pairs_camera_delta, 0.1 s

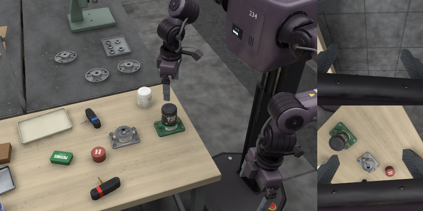R 43 -66 1143, 3 75 66, -27 64 -71, 110. L 262 237 933, -11 76 64, 20 65 -73, 110. Base. Camera 1859, -3 -75 -66

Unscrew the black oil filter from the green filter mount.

R: position x=-3 y=+2 z=+29 rotation rx=+0.8 ry=+19.9 rz=+17.5 | L: position x=-16 y=+10 z=+42 rotation rx=-0.3 ry=+3.5 rz=+10.4 | base forward=+0 left=+0 turn_left=+0.0
